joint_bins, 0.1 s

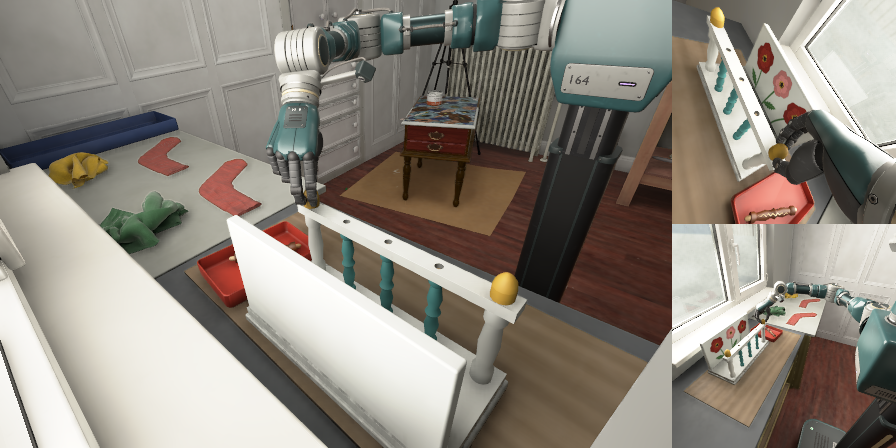R joints 82 62 -80 89 92 -56 -10, 612 -262 208, 0 0 -100, 82 57 0, 19, tips 15 30 124, 24 66 125, 6 64 125, -10 43 56, -22 42 51. Torso joints 712. Base. Camera 952 134 484, -59 -59 -55, -68 73 -5

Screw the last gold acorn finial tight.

128 128 128 128 128 128 128 12 128 128 128 128 128 128 128 128 128 128 128 128 128 128 128 128 128 128 128
